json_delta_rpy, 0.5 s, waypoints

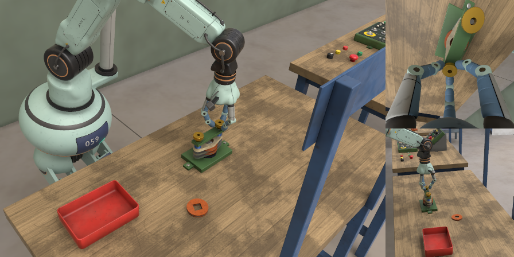R 489 133 107, 0 1 -100, -96 30 0, 24, tips 0 -20 147, 18 10 146, -18 10 147. Base. Camera 971 -649 791, -47 63 -61, 78 62 5

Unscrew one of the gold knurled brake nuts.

{"arm": {"position": {"x": -0.9, "y": 0.2, "z": 0.6}, "rotation": {"roll": 0.0, "pitch": 0.1, "yaw": -18.3}, "grip": 0.25, "thumb": {"thumb_x": 0.0, "thumb_y": -6.1, "thumb_z": 0.4}, "index": {"index_x": 3.9, "index_y": 2.3, "index_z": 0.2}, "middle": {"middle_x": -4.0, "middle_y": 2.5, "middle_z": 0.3}}}
